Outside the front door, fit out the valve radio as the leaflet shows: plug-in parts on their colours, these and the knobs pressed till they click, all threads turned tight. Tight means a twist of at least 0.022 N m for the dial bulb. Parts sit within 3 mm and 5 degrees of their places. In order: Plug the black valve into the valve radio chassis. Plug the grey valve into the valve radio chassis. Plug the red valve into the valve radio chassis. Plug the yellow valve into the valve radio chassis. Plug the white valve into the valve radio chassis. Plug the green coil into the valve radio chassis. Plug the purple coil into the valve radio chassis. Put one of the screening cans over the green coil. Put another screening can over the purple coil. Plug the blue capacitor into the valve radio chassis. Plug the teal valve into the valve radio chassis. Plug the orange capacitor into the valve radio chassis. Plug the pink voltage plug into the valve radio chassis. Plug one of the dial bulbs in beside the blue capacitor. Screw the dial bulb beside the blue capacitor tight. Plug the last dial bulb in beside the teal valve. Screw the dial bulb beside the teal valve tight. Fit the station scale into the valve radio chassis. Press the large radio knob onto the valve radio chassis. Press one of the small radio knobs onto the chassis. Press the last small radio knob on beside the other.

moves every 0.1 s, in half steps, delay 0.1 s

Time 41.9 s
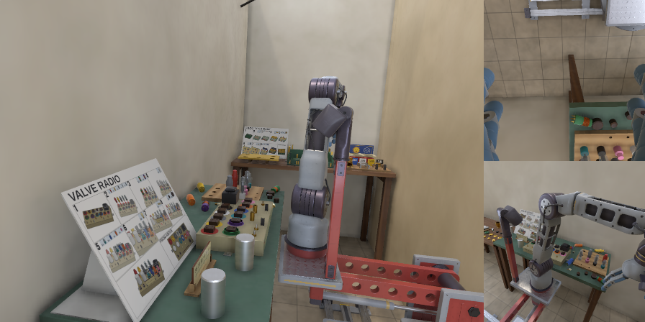C509 R616542644500600500485500401126t518426647i518574647m482574647r482426647e580486558

hold
R500502500e501510502
Re500508500
hold
hold
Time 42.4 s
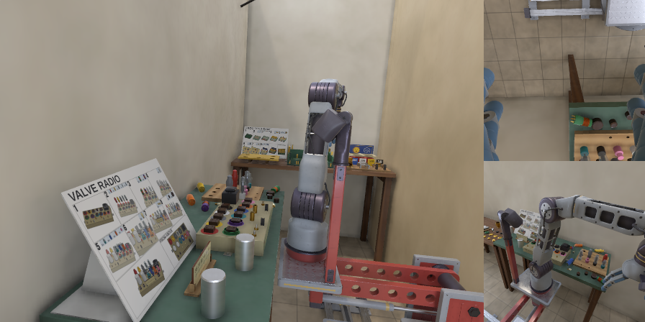C509 R616542644500600500485500401126t518426647i518574647m482574647r482426647e580488558

hold
R479508497500494500500t500503500i500498500m500498500r500502500
R455514493500488500500t500506500i500494500m500494500r500506500
R423522485500480500500t500509500i500491500m500491500r500509500
R403528481500472500500t500510500i500490500m500490500r500510500
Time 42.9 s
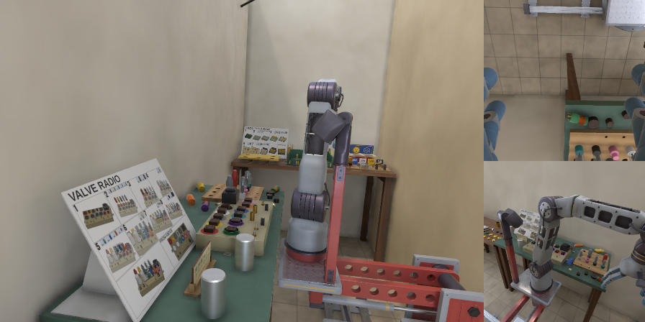C509 R608544643500600500492500400119t518432647i518568647m482568647r482432647e577487554

R386534478500466500500t500509500i500490500m500490500r500510500
R380536479501460502500t500507500i500489500m500489500r500511500
R376536476501456502500t500505500i500489500m500489500r500511500
R376534476501454502500t500505500i500489500m500489500r500511500
R376536476498452501500t500506500i500489500m500489500r500511500
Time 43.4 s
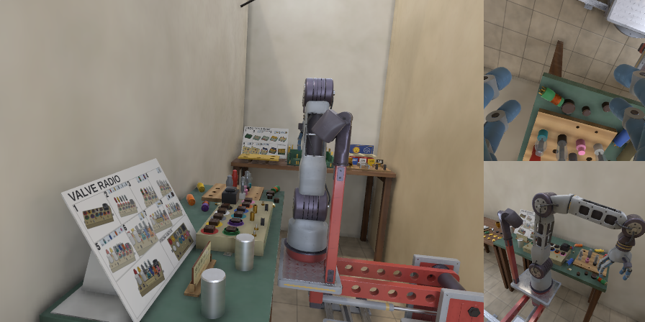C509 R578553637501600500528500404091t518444647i518551647m482551647r482449647e570485543

R377536478498452501500t500507500i500489500m500489500r500511500
R377536478499452503500t500508500i500489500m500489500r500511500
R377534478501450502500t500509500i500489500m500489500r500511500
R377536478501450502500t500509500i500488500m500488500r500512500
R377536478499452503500t500509500i500488500m500488500r500512500
